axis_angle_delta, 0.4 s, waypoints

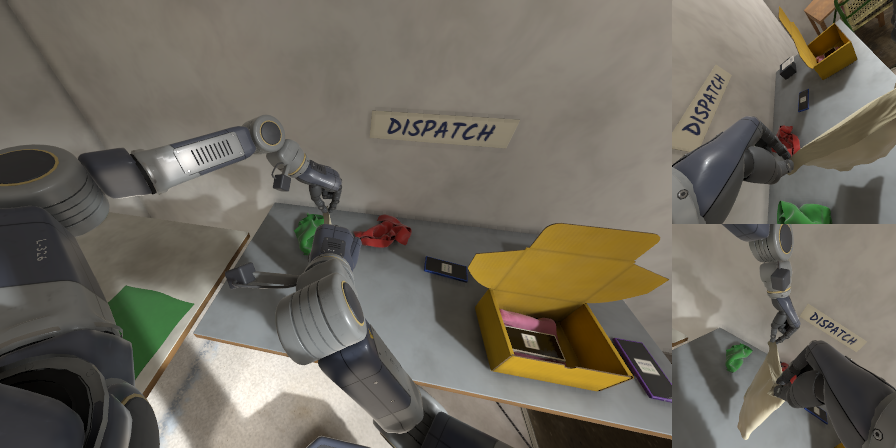R 408 91 320, 39 15 -91, 92 -3 39, 0, tips 14 38 125, 17 52 126, 7 45 63, -10 43 56, -22 42 51. L 592 123 296, 13 0 -99, -33 94 -4, 0, tips 15 -41 125, 16 -54 126, 6 -45 63, -10 -43 56, -22 -42 51. Base. Head 10 42. Camera 116 16 684, 73 13 -67, 17 -98 0

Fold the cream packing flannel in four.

right position: 0.1 -0.2 0.0; rotation: 0.97 0.21 0.06 16.0; thumb: 0.1 1.6 -0.5; index: 0.2 -1.2 -0.4; middle: 0.0 0.0 0.1; ring: 0.0 0.0 0.0; little: 0.1 -0.1 0.1
left position: 0.0 0.0 0.0; rotation: 0.03 0.63 -0.78 0.5; thumb: 0.1 -1.1 -0.4; index: 0.1 1.1 -0.4; middle: 0.0 0.0 0.0; ring: 0.0 0.0 0.0; little: 0.1 0.1 0.1
base: 0.0 0.0 0.0
